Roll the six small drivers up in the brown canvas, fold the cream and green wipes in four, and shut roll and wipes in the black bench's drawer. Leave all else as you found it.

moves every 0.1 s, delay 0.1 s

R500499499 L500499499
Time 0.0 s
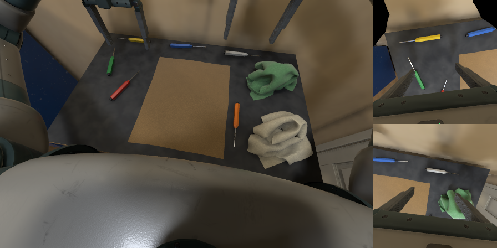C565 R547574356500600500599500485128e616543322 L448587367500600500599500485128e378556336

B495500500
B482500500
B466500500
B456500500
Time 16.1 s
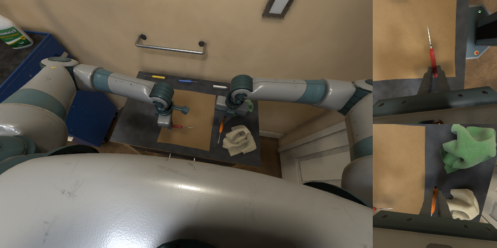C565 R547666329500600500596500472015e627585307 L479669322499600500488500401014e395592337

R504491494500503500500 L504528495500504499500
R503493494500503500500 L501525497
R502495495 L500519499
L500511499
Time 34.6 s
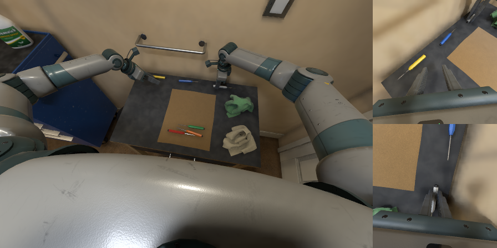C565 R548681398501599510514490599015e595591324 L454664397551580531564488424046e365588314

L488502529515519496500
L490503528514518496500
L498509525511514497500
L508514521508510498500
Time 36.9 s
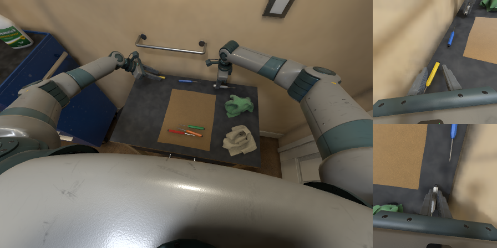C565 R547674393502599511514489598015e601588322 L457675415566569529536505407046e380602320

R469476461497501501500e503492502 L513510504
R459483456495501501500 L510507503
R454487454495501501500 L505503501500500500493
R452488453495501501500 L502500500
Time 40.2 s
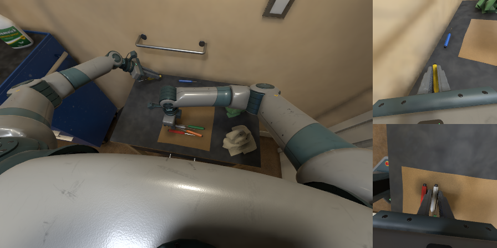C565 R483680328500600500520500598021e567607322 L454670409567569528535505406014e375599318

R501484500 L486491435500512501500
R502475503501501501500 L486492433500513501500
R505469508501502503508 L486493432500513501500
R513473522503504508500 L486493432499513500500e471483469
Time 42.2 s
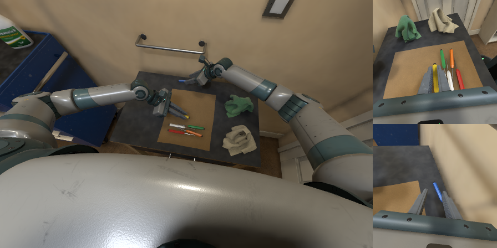C565 R500668403442570541554495584046e597610313 L504667336570571492483505402014e377608313

R486515511501501501500 L560503490
R491509504 L546510492
L529518494
R498500499 L514523496
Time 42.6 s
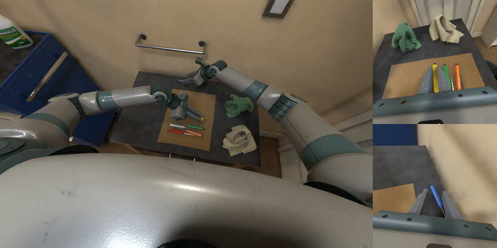C565 R497673406441569542554495584046e591611313 L520670333570571492484505401014e391616317

L505524498
L501520499
L500516499
hold
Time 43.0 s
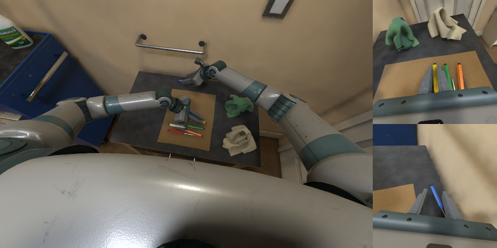C565 R497673406442569542555495584046e591611314 L522677333570571492484505401014e394620316

L500504499
hold
hold
L501499499500500500500
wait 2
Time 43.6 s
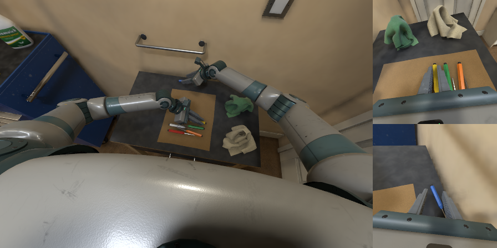C565 R497673406442569542555495584046e591611314 L522678333570571492484505401014e393620315

hold
R497502501 L500499499500500500514
R493506504 L500500499500500500509
R490510506
R489511506
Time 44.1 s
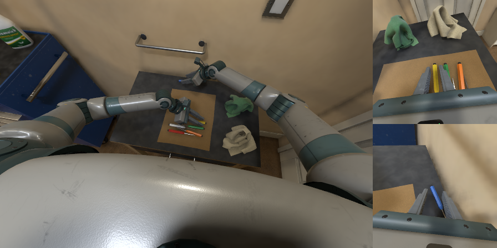C565 R496674407441569542554495584046e589612314 L522678333570571492484505401023e393620315

R489510506
R490509505 L500498499
R493506504 L497494499500500501500
R497503501501500500494 L494488500
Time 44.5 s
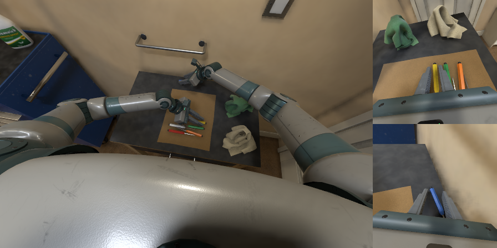C565 R491678409441569542554495584046e582613315 L522678333570571492484505401023e393620315

L489479501
R500499499500500500493 L482473502501500502514
L469474502501500506500
R500498499500500500493 L456480501501500510529
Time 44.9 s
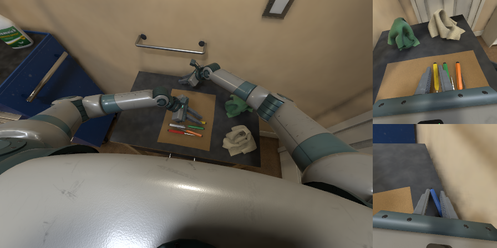C565 R491679410441569542554495584032e581613316 L517671334569572493484505401037e388615316

L444487501501500514500
R501499498500500500493 L438491501501500517516
L435492500501500518500
R501500499500500500493 L434492500501500519517
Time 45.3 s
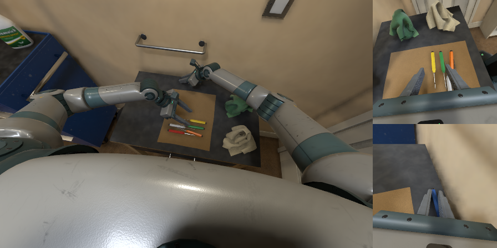C565 R491678410441569542554495584019e582613316 L499667335557582494483504401070e378604316

L433492501501500519500
R501500499500500500494 L433492501501500519516
L433492501501500519500
R501500499500500500494 L435492501501500518507
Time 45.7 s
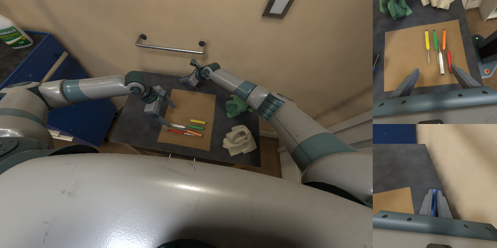C565 R491678410441569542554495584015e582613316 L476664335538592496483502401103e368594314

L445493501501500516500
L459495500501500512500
L476497499500500508500
L489498499
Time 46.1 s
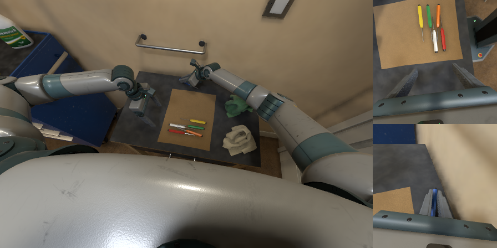C565 R491678410441569542554495584015e582613316 L458662336522597497483501401110e363588312

hold
hold
hold
hold
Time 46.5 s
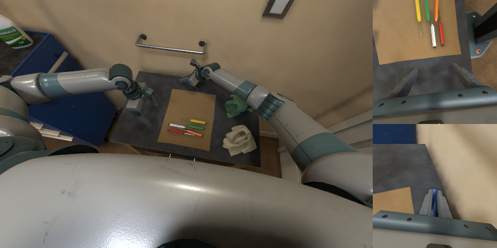C565 R491678410441569542554495584015e582613316 L457662336520598497483500401110e363588312

R502494495
R504488490
R506479482
R508474475500499500500
R505475461500496500500
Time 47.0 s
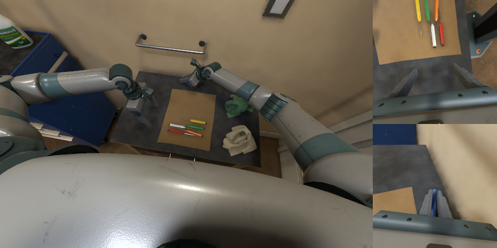C565 R492675407442569542554495584015e586613315 L457662335520598496483500401110e363588312

R502480449500492501500
R498486439500489500500
R496490434500488500500e531501483
R495491432499488500500
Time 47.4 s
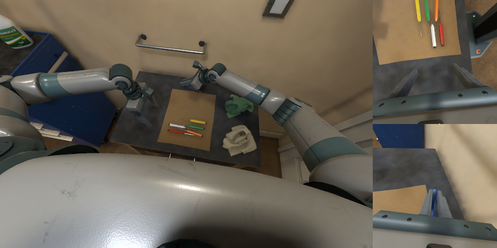C565 R493668390439569538547494588015e600613308 L456662336520598497483500401110e363587312

R494491431499487500500
R492494430499487500500
R489496430499488500500
R486498432499489501500
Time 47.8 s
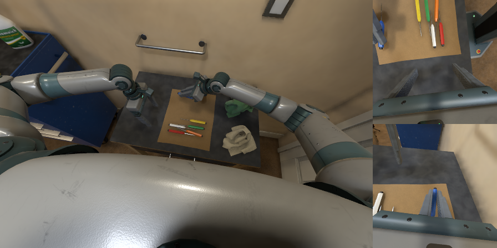C565 R491666367434570529535494594015e608615302 L456662336520598497483500401110e363588312

R483500433500490501500
R481502434500491501500
R482504439500492501500
R486511454499494501500
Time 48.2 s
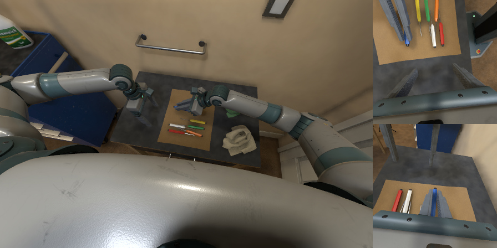C565 R486666348431569522525494597015e609619298 L456662336520598497483500401110e363588312

R492519470
R496523486500498500500
R499524494500499500500
R500520498
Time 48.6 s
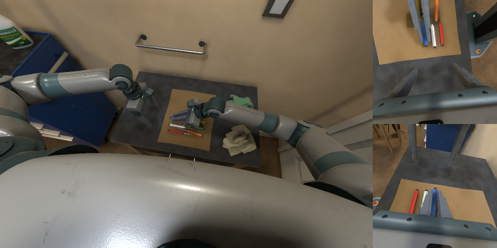C565 R482672336430569518520495598015e609623293 L456662336520598497483500401110e363588312

R501516498
hold
hold
hold
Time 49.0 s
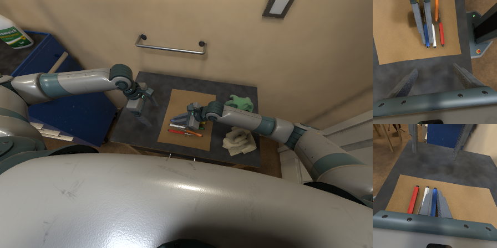C565 R482678335430569517520495598015e608625291 L456662336520598497483500401110e363588312

hold
R501499500500500500514
hold
R500499499500500500492
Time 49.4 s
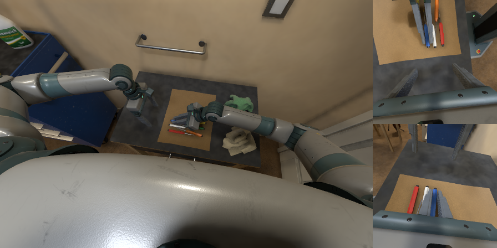C565 R482678336430569517520495598028e608625291 L456662336520598497483500401110e363588312

hold
hold
R501499499
hold
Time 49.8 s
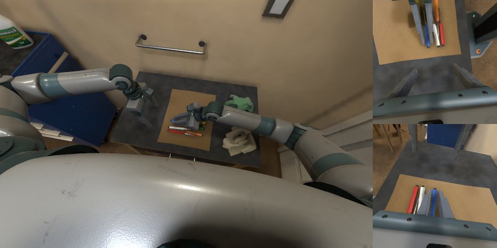C565 R482678336430569517520495598021e608625291 L456662336520598497483500401110e363588312

hold
R501498499
R503493499
R507487498
R512479497
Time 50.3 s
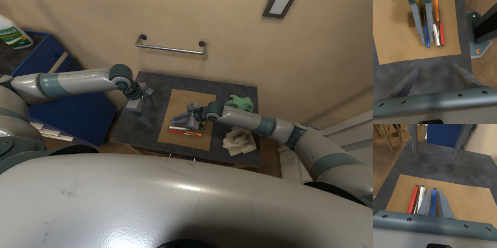C565 R483677336430569517520495598021e609625292 L456662336520598497483500401110e363588312

R516474496500500499518 L502499499
R522476494499499494500 L509501497
R527483491497499488536 L518502495501500501503
R531490490495499483500 L529504493
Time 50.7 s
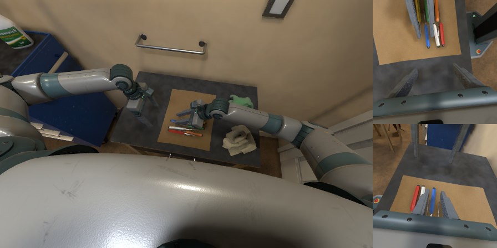C565 R488669335433572517519495598053e614619294 L458663336520598497483500401110e364589313

R532495488494500480519 L538505491
R532497488494499479500 L544506490500500501500e538521526
R532497488494499479518 L545506489
R533497488495499479500 L546506489500500501500
